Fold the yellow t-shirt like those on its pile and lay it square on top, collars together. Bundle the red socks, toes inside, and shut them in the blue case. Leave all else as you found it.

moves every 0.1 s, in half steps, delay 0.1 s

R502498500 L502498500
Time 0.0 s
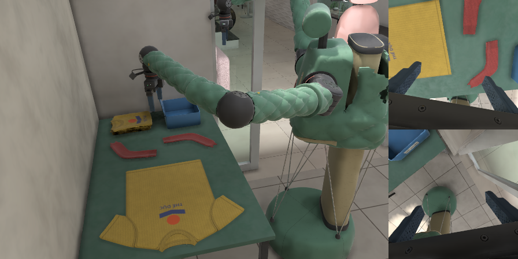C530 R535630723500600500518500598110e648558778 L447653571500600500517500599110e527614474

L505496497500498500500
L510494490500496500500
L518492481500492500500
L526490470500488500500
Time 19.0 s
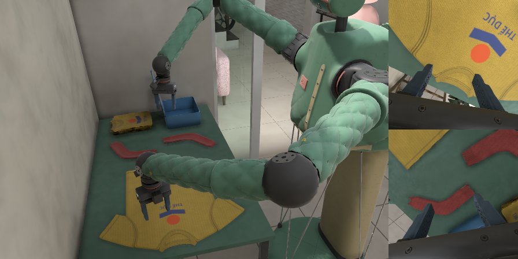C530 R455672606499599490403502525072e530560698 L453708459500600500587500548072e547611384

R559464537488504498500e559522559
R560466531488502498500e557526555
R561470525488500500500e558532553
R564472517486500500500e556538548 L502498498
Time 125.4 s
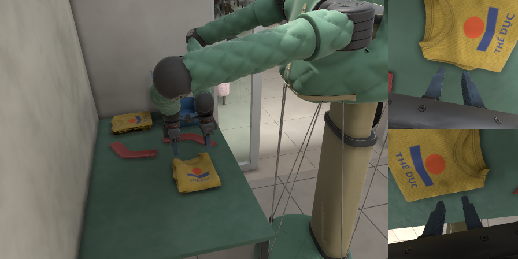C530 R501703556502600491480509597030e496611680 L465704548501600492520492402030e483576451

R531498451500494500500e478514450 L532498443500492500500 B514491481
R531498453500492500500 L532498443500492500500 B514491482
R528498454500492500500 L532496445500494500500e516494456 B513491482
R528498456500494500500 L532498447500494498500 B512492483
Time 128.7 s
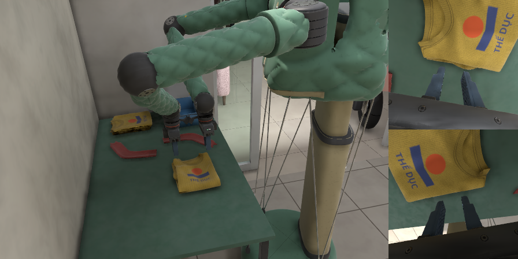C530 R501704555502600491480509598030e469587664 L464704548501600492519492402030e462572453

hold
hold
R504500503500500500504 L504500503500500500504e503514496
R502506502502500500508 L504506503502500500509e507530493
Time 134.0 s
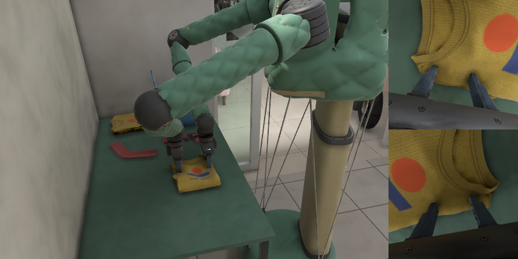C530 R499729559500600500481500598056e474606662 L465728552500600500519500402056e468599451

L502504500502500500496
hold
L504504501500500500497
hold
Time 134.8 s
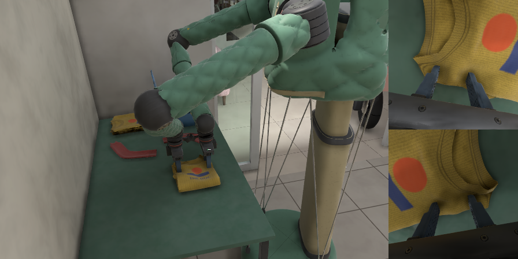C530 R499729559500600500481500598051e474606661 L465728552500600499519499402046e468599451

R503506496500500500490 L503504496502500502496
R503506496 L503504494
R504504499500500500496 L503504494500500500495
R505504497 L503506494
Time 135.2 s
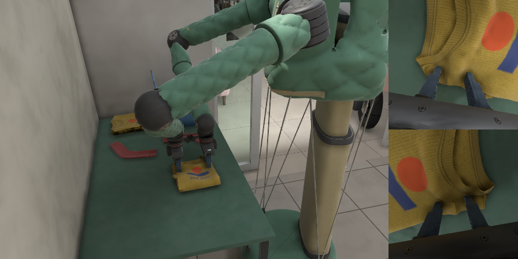C530 R500729558500600500481500598037e474607660 L465728551500600500519500402037e469599450

R503506496500500500495 L503504494500500500495
R503506496 L505504495
R505506497498500500494 L505506495500500500495
R505506495 L503504494
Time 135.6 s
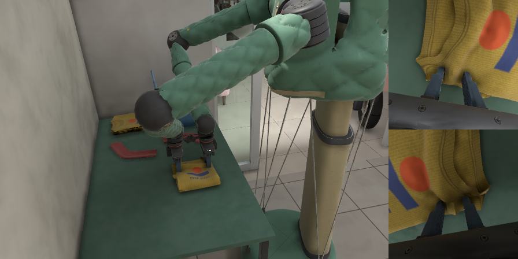C530 R500729557500600500480500598027e474607660 L465728550500600500519500402028e469598449

R505506497500500500495 L503504494502500500495
R505504497 L505504495
R505506497500500498494 L505504495500500502494
R505506495 L505506495
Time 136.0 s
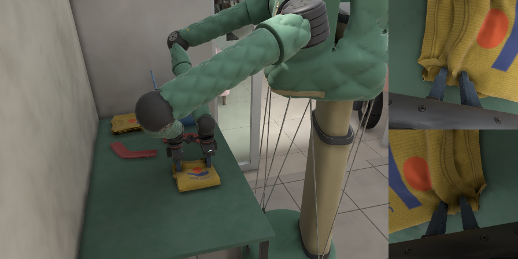C530 R500729556500600500481500598018e473607659 L466728549500600500520500402018e470598448

R505504495500500500494 L505506495500500500495
R505506495 L503504492
R505506497498500500493 L503504494500500500493
R505504497498500500493 L505506497500500500493
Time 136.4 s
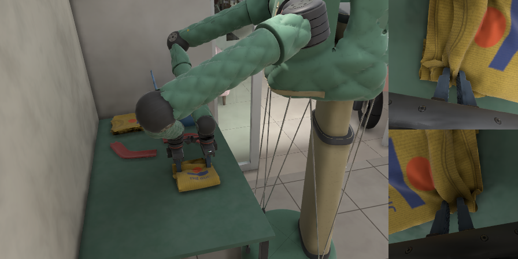C530 R500729555500600500481500598009e473608658 L466728548500600500520500402008e470598447

R504506499500500500495
R504506501500500500495 L502504498
R506504501498500498495
hold
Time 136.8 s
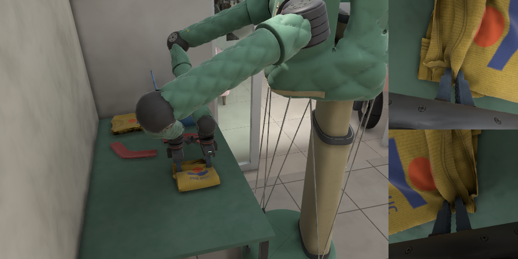C530 R500729555500600500481500598008e473608658 L466728548500600500519500402008e470598447

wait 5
R504506501
L502506498
hold
hold
R504504501
L502504498
hold
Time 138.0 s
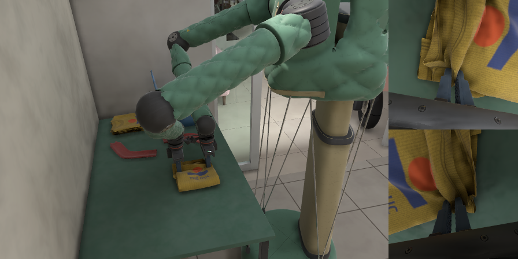C530 R500729555500600500481500598008e474608658 L466728548500600500519501402008e470598447

hold
L504506499
hold
R506506501 L502504498
hold
hold
R504504501
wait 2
R504506501
hold
L502506498
hold
R506504501
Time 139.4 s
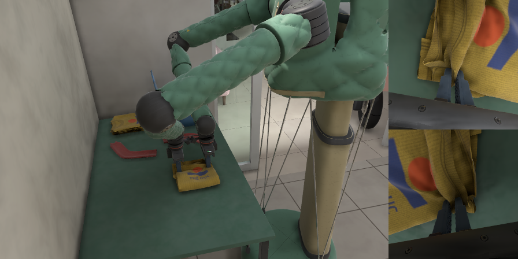C530 R500729555500600500481500598008e474608658 L466728548500600500519501402008e470598446

hold
R504506501 L502504498
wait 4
R504504501
hold
hold
L504506499
R504506501
L502504498
hold
hold
R504504501
L502506498
hold
hold
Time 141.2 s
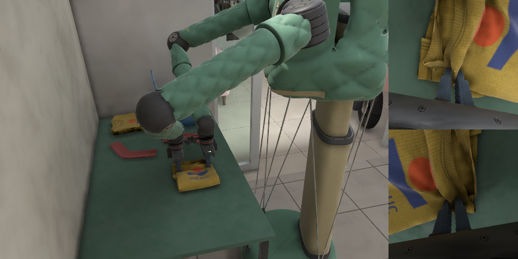C530 R500729555500600500481500598008e474608658 L466728548500600500519501402008e470598446

hold
R504506499 L503504496
R505506497
L503506496
R506504499
hold
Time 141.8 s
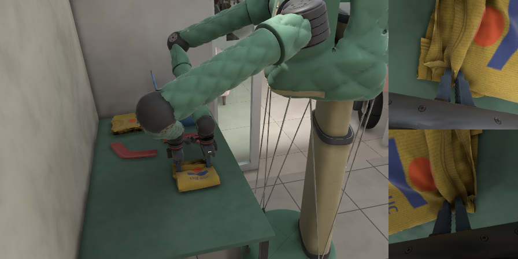C530 R500729554500600500481500598008e474608658 L466728547500600501519501402008e470598446

hold
hold
R504502501 L505500497
R504496501 L505496497
R504488499 L502490498498500500500
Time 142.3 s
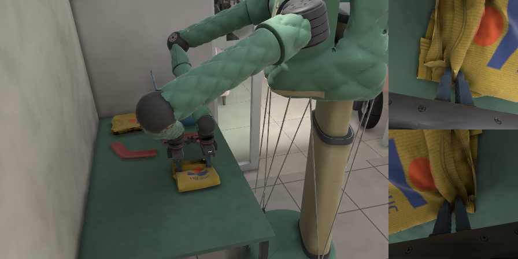C530 R500728554500600500481500598008e474608658 L466728547500600500520500402008e471598446

R504482499 L502480498
R504476499 L502474498
R504472499 L504472499
R504474499 L504474501
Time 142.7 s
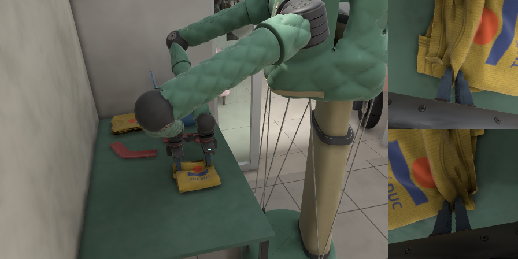C530 R500724553500600500481501598008e473606659 L466723546500600500519500402008e471595444

R504476501502498500500e493484495 L502476500
R502482500e493484495 L500482500
R502488500e496492497 L502488500
Re498496500 L502492500
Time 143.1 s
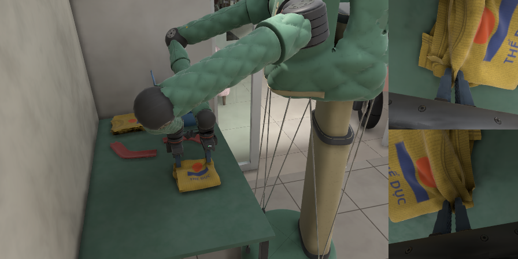C530 R501720553500600500480500598008e472603658 L466720546500600500519500402008e471593443

L502496502498500500500
hold
hold
hold
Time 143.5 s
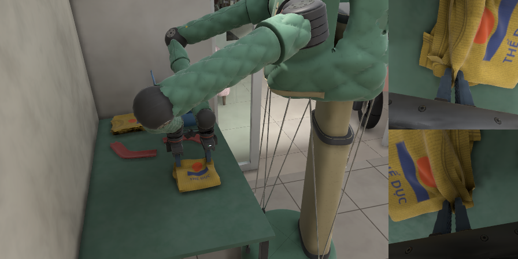C530 R501720553500600500480500598008e472603658 L466719546500600499519499402008e470593443

hold
L504498503
hold
hold
L502498502
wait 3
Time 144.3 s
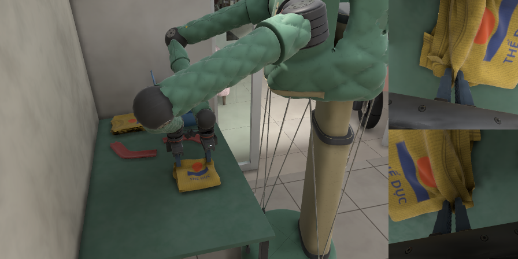C530 R501720553500600500480500598008e472603658 L466720547500600499519499402008e470593444

R502500502 L502502502
R502504502 L502506502
R502510502 L504510503
R502514502 L504514503
R501516504 L501518504
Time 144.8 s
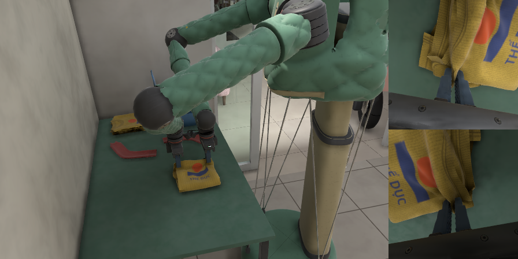C530 R500722553500600500480500598008e472605658 L466722547500600499519499402008e470595444

R501516504498502502500 L499518504502500500500
R501516504 L499516504
R501514504 L502514502
R502512502 L502512502500500502500
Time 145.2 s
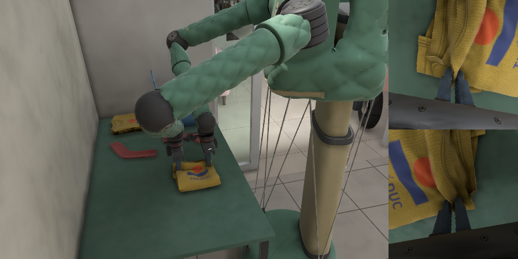C530 R500726554500600499481501598008e473607659 L466726547500600500519500402008e471597445

R502508502 L502508500
L502504500
hold
hold
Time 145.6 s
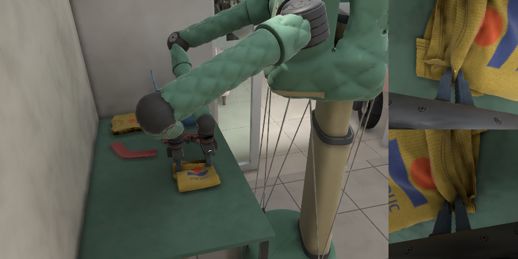C530 R500728554500600499481501598008e474608659 L466728547500600500519500402008e471598446

hold
L502500502498500500510
L499502506496498499515
L499502506
L501500506498500500518
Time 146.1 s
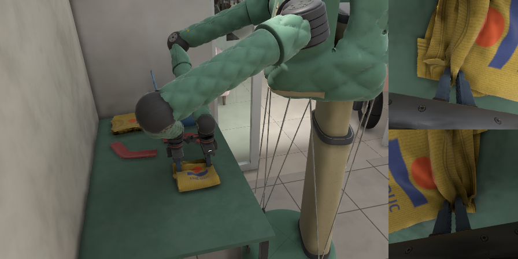C530 R500728554500600499481501598008e474608659 L466728548500600499520499402023e470599447

L501498506
L501498506498500500506
L501500508
L501500508498500500506
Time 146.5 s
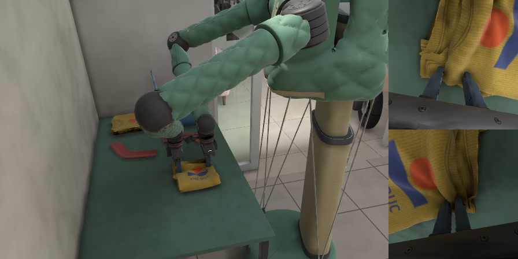C530 R500728554500600499481501598008e474608659 L465728549501600498520498402035e469599449

L501498508
L501498506498500500506
L501498506
L501498506496500501506
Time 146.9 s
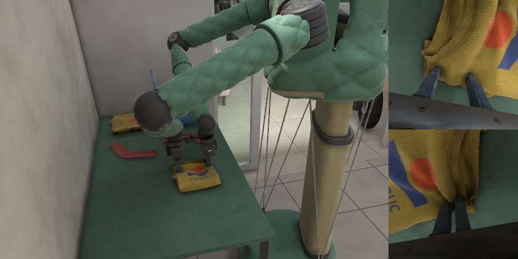C530 R500728554500600499481501598008e474608659 L465728551501600496520496402047e468599451

L501498506e490498521
L501500508498500500506
L501500508
L503500507498500500500
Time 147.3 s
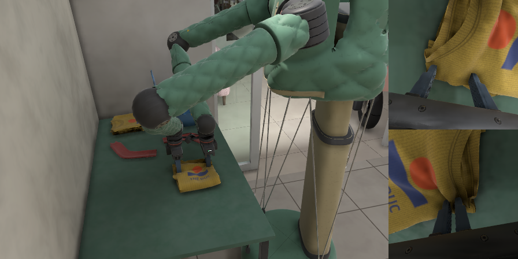C530 R500728554500600499481501598008e474608659 L465728552501600494520494402058e467598454

hold
L502498502
hold
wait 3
L502502500
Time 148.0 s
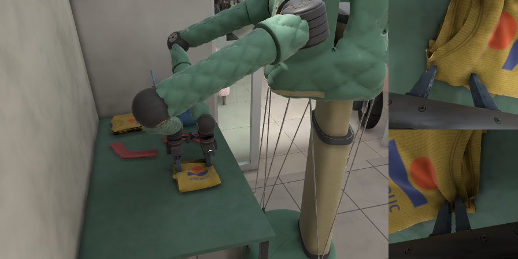C530 R500727554500600499481501598008e474608659 L465728552501600494520494402058e466598455

L502504500
hold
L502502502
hold
L502504500
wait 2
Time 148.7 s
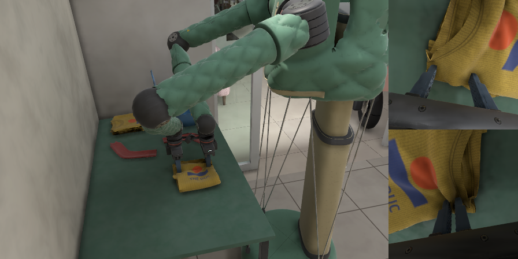C530 R500728554500600499481501598008e474608659 L465729552501600494520494402058e467599455

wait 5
L502504502498500500500
L502504500496502499500
L502504500494502499500
L502504500492500499500
hold
